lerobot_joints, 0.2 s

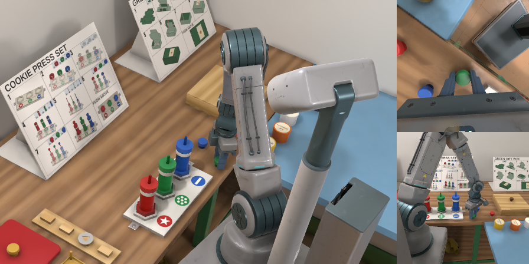R joints 25 30 -22 129 26 25 62, 339 -268 19, 0 0 -100, -77 64 0, 30. Torso joints 531. Base. Camera -344 1019 1367, 39 -65 -65, -78 -61 13
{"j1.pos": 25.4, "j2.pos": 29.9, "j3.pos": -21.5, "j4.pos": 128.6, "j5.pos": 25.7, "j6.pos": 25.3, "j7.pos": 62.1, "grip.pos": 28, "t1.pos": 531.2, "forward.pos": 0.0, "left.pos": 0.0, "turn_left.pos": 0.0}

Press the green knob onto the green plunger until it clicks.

{"j1.pos": 25.4, "j2.pos": 29.9, "j3.pos": -21.5, "j4.pos": 128.6, "j5.pos": 25.7, "j6.pos": 25.3, "j7.pos": 62.1, "grip.pos": 16, "t1.pos": 531.2, "forward.pos": 0.0, "left.pos": 0.0, "turn_left.pos": 0.0}
